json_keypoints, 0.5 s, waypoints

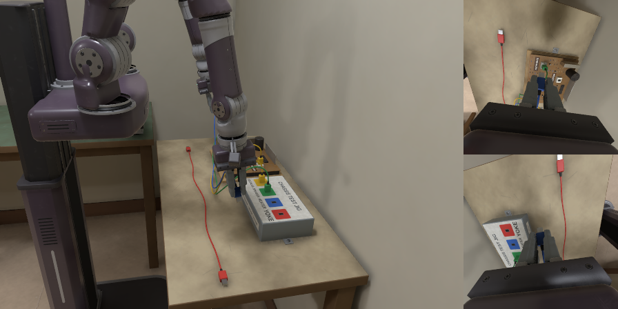R 359 -287 161, 13 1 -99, -99 -1 -13, 17. L 398 268 197, 22 -3 -98, 98 0 22, 17. Base. Camera 170 -1017 605, 21 88 -42, 98 -21 4
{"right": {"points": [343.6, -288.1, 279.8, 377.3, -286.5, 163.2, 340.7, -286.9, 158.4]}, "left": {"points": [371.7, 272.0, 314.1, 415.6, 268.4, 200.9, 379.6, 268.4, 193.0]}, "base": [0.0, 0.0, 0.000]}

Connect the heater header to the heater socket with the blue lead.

{"right": {"points": [452.3, -290.1, 272.2, 467.0, -240.2, 163.5, 446.3, -240.4, 162.6]}, "left": {"points": [508.6, 264.4, 285.6, 525.9, 212.0, 178.6, 505.9, 211.9, 177.3]}, "base": [0.2, 0.0, 0.000]}
